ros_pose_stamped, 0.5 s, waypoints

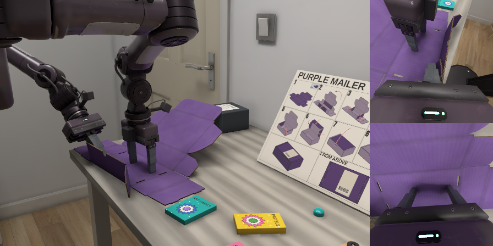R 458 -22 855, 3 0 -100, -2 -100 0, 80. L 393 80 872, 12 -72 -68, -99 -16 -1, 0. Base. Camera -92 -834 1269, 63 72 -30, 75 -66 -2
right_pose: {position: {x: 0.4577, y: -0.0224, z: 0.8550}, orientation: {x: -1.000, y: 0.009, z: -0.015, w: 0.000}}
right_gripper: {position: 0.0803}
left_pose: {position: {x: 0.3932, y: 0.0796, z: 0.8722}, orientation: {x: 0.698, y: -0.594, z: 0.306, w: 0.256}}
left_gripper: {position: 0.0000}
base: {forward: 0.0000, left: 0.0000, turn_left: 0.000}

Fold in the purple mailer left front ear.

right_pose: {position: {x: 0.4565, y: -0.0229, z: 0.8443}, orientation: {x: -1.000, y: 0.004, z: -0.015, w: 0.000}}
left_pose: {position: {x: 0.4117, y: 0.0935, z: 0.8725}, orientation: {x: 0.696, y: -0.599, z: 0.301, w: 0.257}}
left_gripper: {position: 0.0002}
base: {forward: 0.0000, left: -0.0001, turn_left: -0.001}
